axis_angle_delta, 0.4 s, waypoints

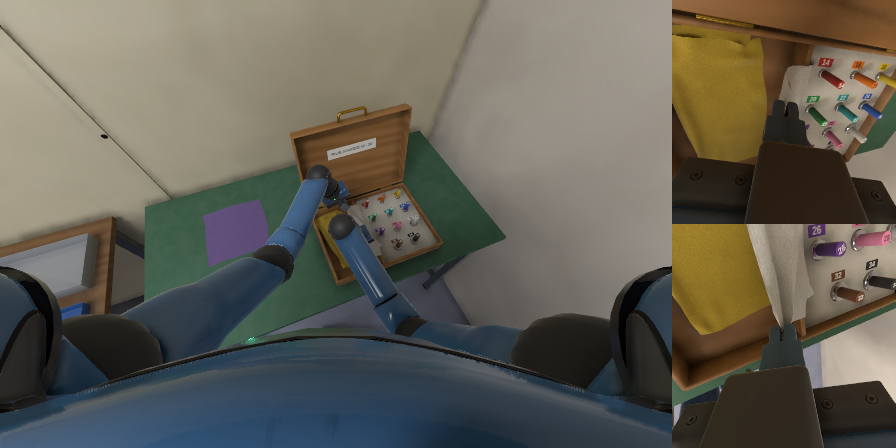R 451 -103 121, 15 -38 -91, 34 -84 41, 2. L 627 -33 121, 15 -38 -91, 34 -84 41, 2. Base. Head 0 60. Camera 97 0 903, 50 0 -87, 0 -100 0

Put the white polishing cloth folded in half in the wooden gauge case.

right position: -1.8 4.2 -4.2; rotation: 0.92 0.39 -0.03 3.6; gripper: 0.0
left position: -1.7 4.2 -4.1; rotation: 0.95 0.32 -0.02 3.6; gripper: 0.0
base: 0.0 0.0 0.0
